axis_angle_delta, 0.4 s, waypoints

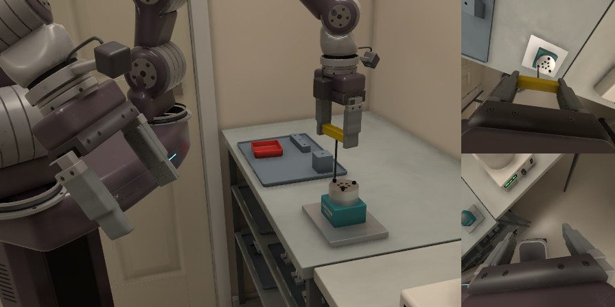R 322 -245 280, 47 11 -87, 8 -99 -8, 94. L 428 233 190, -1 0 -100, 75 -66 -1, 75. Base. Camera 601 -594 503, -41 83 -38, 91 41 -7

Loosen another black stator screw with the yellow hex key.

right position: 0.0 0.0 0.0
left position: 0.0 -0.1 -0.7; rotation: 0.00 0.04 -1.00 1.0; gripper: 6.5
base: 0.0 0.0 0.0
